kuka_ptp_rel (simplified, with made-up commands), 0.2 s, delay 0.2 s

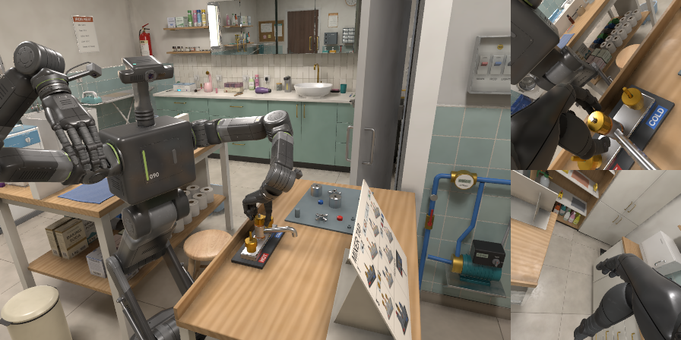R joints 140 65 -84 100 -82 105 -144, 369 -343 464, 0 0 -100, 100 0 0, 96, tips 15 -12 123, 21 106 124, 4 106 125, -13 107 122, -28 104 102. L joints 102 25 -112 81 133 -101 -131, 400 142 111, -5 1 -100, 100 -4 -5, 46, tips 15 -16 124, 24 -77 126, 6 -77 126, -9 -39 63, -22 -39 57. Torso joints 328. Base. Camera 1116 -592 703, -65 66 -37, 72 69 -4

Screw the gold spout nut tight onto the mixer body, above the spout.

R: PTP_REL {A1 -0.11, A2 0.11, A3 -0.04, A4 0.09, A5 -0.04, A6 -0.11, A7 -0.03}
L: PTP_REL {A1 1.85, A2 7.35, A3 -1.96, A4 6.85, A5 1.87, A6 14.20, A7 15.67}
L: GRIP(46.1)
L: SET_ring({ring_x -1.0, ring_y -1.1, ring_z 0.4})
L: SET_little({little_x 0.7, little_y 0.6, little_z 0.9})
